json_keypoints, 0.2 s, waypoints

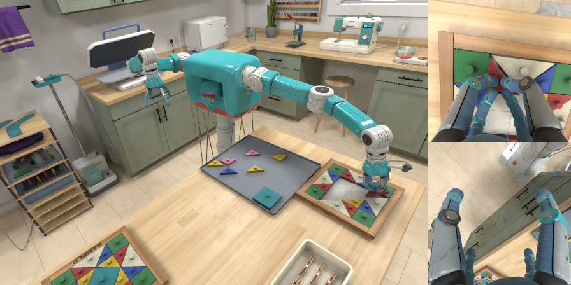R 417 -39 276, 0 0 -100, 0 100 0, 126, tips 0 -73 123, 72 0 123, 0 72 123, -72 0 123. L 165 902 55, 2 23 -97, 65 73 19, 10, tips 0 11 123, 11 0 123, 0 -12 122, -11 0 122. Base. Camera 1013 979 766, -56 -61 -56, -69 72 -10
{"right": {"points": [417.7, -39.3, 396.1, 417.3, -112.4, 276.1, 417.6, 33.7, 276.1], "thumb": [0.0, -72.6, 123.2], "index": [72.4, 0.0, 123.3], "middle": [0.0, 72.4, 123.3], "ring": [-72.4, 0.0, 123.3]}, "left": {"points": [162.6, 873.7, 171.5, 175.2, 912.7, 57.7, 155.8, 890.8, 52.0], "thumb": [0.0, 10.9, 122.6], "index": [11.4, 0.0, 122.5], "middle": [0.0, -12.3, 122.3], "ring": [-11.5, 0.0, 122.0]}, "base": [0.0, 0.0, 0.000]}

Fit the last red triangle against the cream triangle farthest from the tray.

{"right": {"points": [417.7, -39.4, 396.0, 417.4, -112.4, 276.0, 417.7, 33.7, 276.0]}, "left": {"points": [162.5, 873.3, 166.3, 171.8, 908.6, 51.6, 158.8, 894.0, 47.7], "thumb": [0.0, 3.8, 118.8], "index": [0.5, 0.0, 116.8], "middle": [-1.0, -0.4, 116.3], "ring": [0.4, -1.0, 115.1]}}
